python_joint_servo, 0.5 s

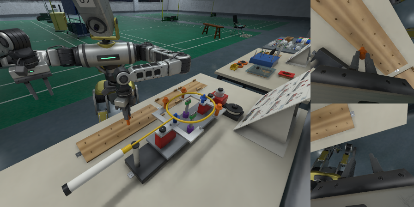R joints 109 68 -80 122 -68 109 34, 329 -269 247, 0 0 -100, 43 -90 0, 42. L joints 93 26 -92 109 -88 88 -37, 384 53 108, 1 -1 -100, -87 49 -1, 17. Torso joints 335. Base. Camera 924 44 559, -78 22 -58, 26 97 1
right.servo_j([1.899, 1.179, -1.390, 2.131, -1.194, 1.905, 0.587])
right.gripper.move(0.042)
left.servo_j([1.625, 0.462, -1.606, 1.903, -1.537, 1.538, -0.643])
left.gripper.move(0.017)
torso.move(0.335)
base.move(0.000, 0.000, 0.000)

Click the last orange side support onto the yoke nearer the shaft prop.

right.servo_j([1.899, 1.177, -1.389, 2.129, -1.193, 1.906, 0.588])
left.servo_j([1.821, 0.492, -1.483, 1.810, -1.309, 1.712, -0.489])
left.gripper.move(0.000)
